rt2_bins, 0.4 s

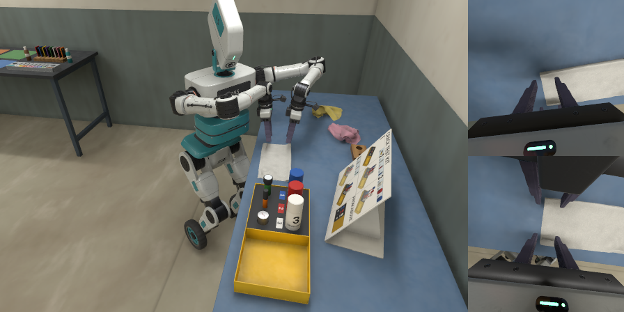R 285 108 55, 11 9 -99, 64 -77 0, 46. L 359 172 56, -10 -9 -99, 65 -76 0, 47. Base. Camera 1243 -895 888, -64 52 -57, 64 77 -1

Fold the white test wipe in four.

0 128 128 113 128 128 128 164 128 128 113 128 128 128 161 128 128 128
